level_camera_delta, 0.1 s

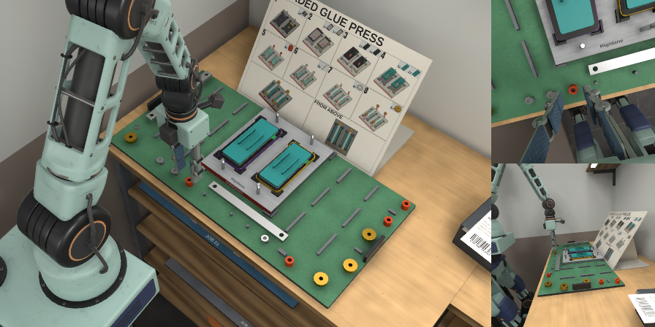R -117 1067 837, 0 100 0, 75 0 -66, 37. Base. Camera 1137, 1 78 62, 100 -1 0

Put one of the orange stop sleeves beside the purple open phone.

R500505501500500500491 B500500500
